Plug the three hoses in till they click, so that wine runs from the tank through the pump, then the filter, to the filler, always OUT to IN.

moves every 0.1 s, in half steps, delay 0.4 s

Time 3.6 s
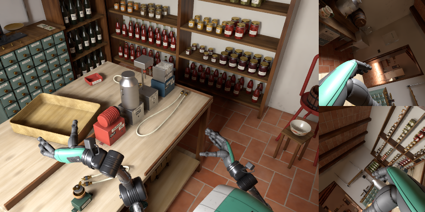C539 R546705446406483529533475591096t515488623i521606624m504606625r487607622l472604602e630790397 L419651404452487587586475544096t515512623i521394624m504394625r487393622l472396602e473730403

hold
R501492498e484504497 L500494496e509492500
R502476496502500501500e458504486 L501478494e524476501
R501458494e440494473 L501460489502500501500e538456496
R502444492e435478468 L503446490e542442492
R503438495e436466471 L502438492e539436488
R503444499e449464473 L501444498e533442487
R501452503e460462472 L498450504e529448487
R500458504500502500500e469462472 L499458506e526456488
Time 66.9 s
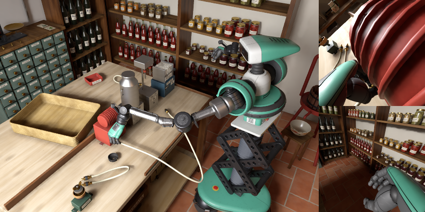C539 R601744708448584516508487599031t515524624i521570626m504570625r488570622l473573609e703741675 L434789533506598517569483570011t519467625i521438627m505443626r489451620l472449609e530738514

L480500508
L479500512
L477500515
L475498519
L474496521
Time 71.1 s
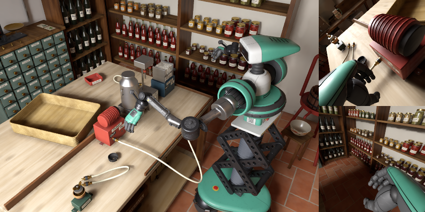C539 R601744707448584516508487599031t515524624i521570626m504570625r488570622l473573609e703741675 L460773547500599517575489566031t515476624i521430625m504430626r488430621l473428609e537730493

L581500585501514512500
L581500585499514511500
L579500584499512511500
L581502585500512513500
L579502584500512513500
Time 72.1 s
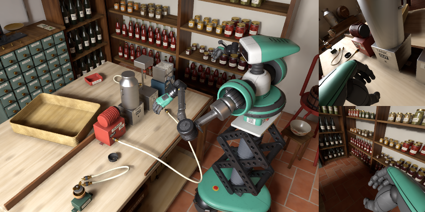C539 R601744708448584516508487599031t515524624i521570626m504570625r488570622l473573609e703742675 L501773591481597518588509547031t515476624i521430625m504430626r488430621l473428609e535749513

L530554526e511524523
L525548521
L516530512
hold
hold
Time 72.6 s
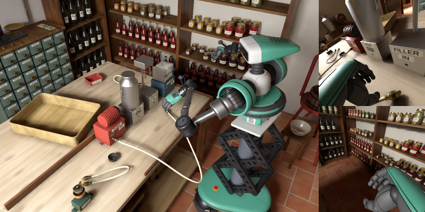C539 R601744708448584516508487599031t515524624i521570626m504570625r488570622l473573609e703742675 L513780603477596518590513543031t515476624i521430625m504430626r488430621l473428609e535752522

hold
L497500501500502500500
L496504504
L495506506
L494506508
L494506508500502500500
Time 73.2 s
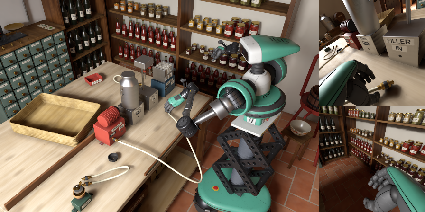C539 R601744708448584516508487599031t515524624i521570626m504570625r488570622l473573609e703741675 L517787606478596519590513542031t515476624i521430625m504430626r488430621l473428609e537755524

L494506508
L494506508
L492504507
L493506505502502501500
L495506506
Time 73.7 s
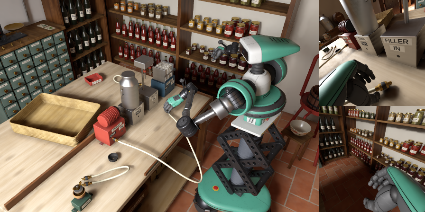C539 R601744708448584516508487599031t515524624i521570626m504570625r488570622l473573609e703741675 L515788608478596519590513541031t515476624i521430625m504430626r488430621l473428609e537756525

L496508504
L496510504
L498512504
L500512500
L501510498
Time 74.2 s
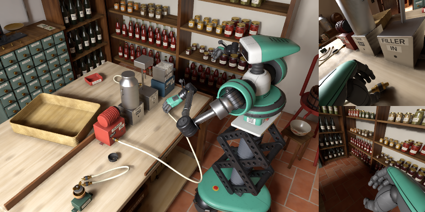C539 R601744708448584516508487599031t515524624i521570626m504570625r488570622l473573609e703741675 L514790610478596520591513540031t515476624i521430625m504430626r488430621l473428609e537756526

L501512498
L500512500
L500512500
L500510500
L500512500
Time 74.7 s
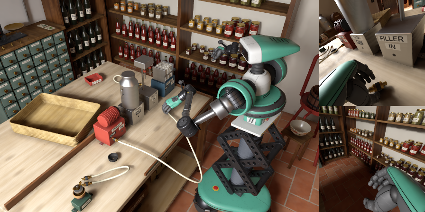C539 R601744708448584516508487599031t515524624i521570626m504570625r488570622l473573609e703741675 L513793610478596520591513540031t515476624i521430625m504430626r488430621l473428609e537757526

L500512500
L500512500
L500500500
hold
hold
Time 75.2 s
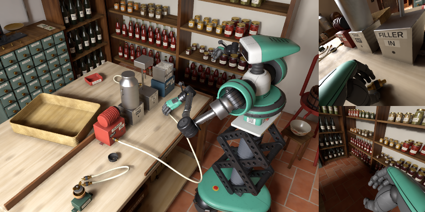C539 R601744708448584516508487599031t515524624i521570626m504570625r488570622l473573609e703741675 L513796610478595520591513540031t515476624i521430625m504430626r488430621l473428609e538758526

hold
hold
hold
hold
L500506500499500502500t500501501
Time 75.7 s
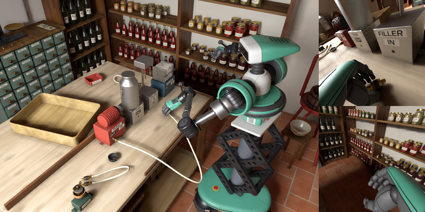C539 R601744708448584516508487599031t515524624i521570626m504570625r488570622l473573609e703741675 L513796610478596520591512540031t515476624i521430625m504430626r488430621l473428609e538758526

L502510501497500501500t500499500i500502500m500504499r500502500l500502500
Lt500496500i500504500m500506499r500504500l500504500
Lt500496500i500504500l500504500
L496510498i500504500m500504500r500504500l500505500
Lt499497500i500504500m500504500r500504500l500505500
Li500504500m500504500r500504500l500505500
Lt499496500i500504500m500504500r500504500l500506500
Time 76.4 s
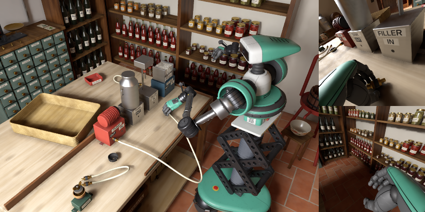C539 R601744707448584516508487599031t515524624i521570626m504570625r488570622l473573609e703741675 L514797610478596519591513540025t516473624i521432625m504435625r488432621l473431610e539758526

Li500504500m500504500r500504500l500506500
Lt499495500i500505500m500504500r500504500l500506500
Lt499500500i500499500m500504500r500504500l500506500
Lt500498500i500501500m500499500r500505500
Lt500488497i500506498m500502499r500505500l500502499
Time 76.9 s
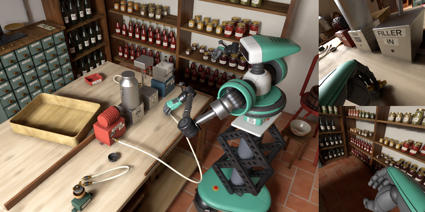C539 R601744707448584516508487599031t515524624i521570626m504570625r488570622l473573609e703741675 L514797610478596520591513540018t516472624i521438625m504440625r488438621l473439610e539758526

Lt501479494i499511497m500504498
Lt502473490i499514495m500507497
L496508498t502474491
L496494498
L498476499r500501501l501501500
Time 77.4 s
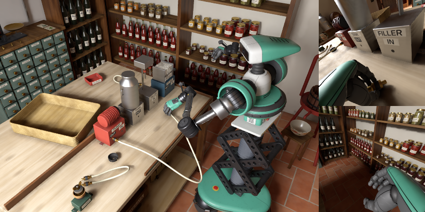C539 R601744707448584516508487599031t515524624i521570626m504570625r488570622l473573609e703741675 L514797610478596520591513540015t516471624i521440625m504443625r488446621l472444609e539758526

L498454499t501478493i500513496m501505498r500502500l500502500
L500442500t501482494i500512496
L500446500
L500458500t500481494r500502500
L500476500t501479493i499513496
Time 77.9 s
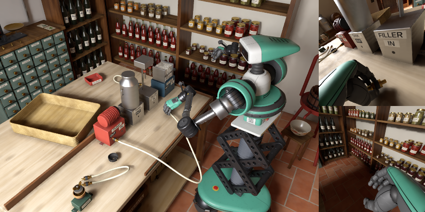C539 R601744708448584516508487599031t515524624i521570626m504570625r488570622l473573609e703741675 L513794610478596519591513540013t516469624i521439626m503444625r488446622l472444609e538758526

Lt501476492i499515495m500506498
L502498501t501474491i499516495m501507498
Lm501507497l501503500
Li498516494r500503499
Lt501473490i498516494m500508496
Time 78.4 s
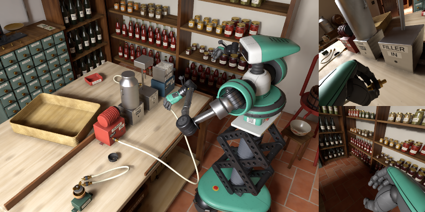C539 R601744708448584516508487599031t515524624i521570626m504570625r488570622l473573609e703741675 L513784610478596519591513540013t516469624i522439626m504443625r487447623l471444610e536755527

hold
hold
B501495502
B503485504
B505473508
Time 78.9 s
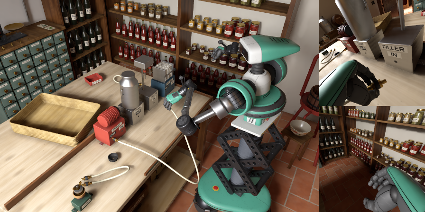C539 R601744708448584516508487599031t515524624i521570626m504570625r488570622l473573609e703741675 L513784610477596519591513540013t516470625i522440626m504444625r487447623l471445610e536756528

L504498506 B507462511
B509452514
B511444516
Ll502503499 B512438518
B513435520
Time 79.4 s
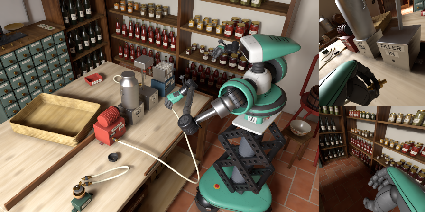C539 R602744712448584515507486599031t515524624i521570626m504570625r488570622l473573609e704741680 L516784613477596519590513541013t516470625i522440626m504444625r487447623l471445610e540756531

B513432521
B513432521
B513433520
B513437518
B511443517
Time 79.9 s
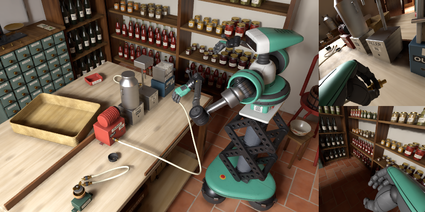C539 R610744738447584511500487599031t515524624i521570626m504570625r488570622l473573609e714741714 L531784634476596517587513547013t516470625i522440626m504444625r487447623l471445610e561755553

B509451515
B507460512
B506469509
B504481506
B502492503
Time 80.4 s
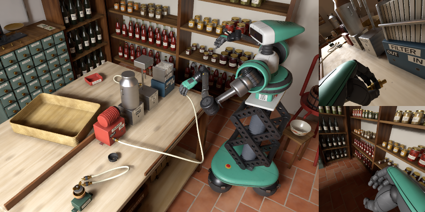C539 R615744763446584508494487599031t515524624i521570626m504570625r488570622l473573609e721741744 L543784653475596515584514552013t516470625i522440626m504444625r487447623l471445610e578755574

hold
hold
hold
hold
hold
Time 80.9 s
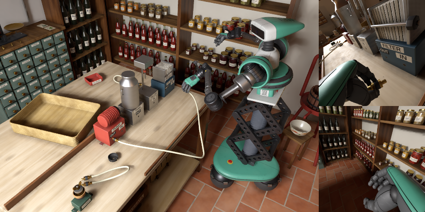C539 R617744770446584507492487599031t515524624i521570626m504570625r488570622l473573609e722741753 L546784659475596515583514554013t516470625i522440626m504444625r487447623l471445610e582755581

hold
hold
L500500500500498500500
L497502505503490499500
L493506514505480498500e491496527
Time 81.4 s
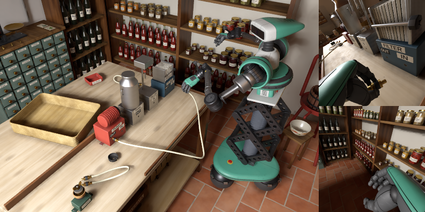C539 R616744769446584507492487599031t515524624i521570626m504570625r488570622l473573609e722741753 L546784659475596515583514554013t516470625i522440626m504444625r487447623l471445610e582755581

L490510520508470497500e464454533
L488512521508466497500e452432539
L483512516510464498500e460438540
L486512520511464496500e474458543
L486510520511464496500e482468545
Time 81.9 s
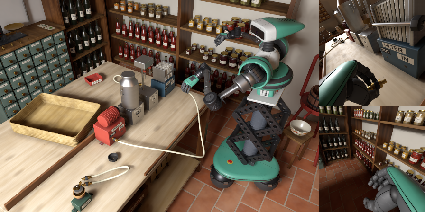C539 R616744769446584507492487599031t515524624i521570626m504570625r488570622l473573609e722741753 L545785661474595516577511563013t516470625i522440626m504444625r487447623l471444610e580753585

L488510521508464497500e489478544
L489510517508468497500e495488538
L493508514508476497500e498494530
L496504509505486498500
hold
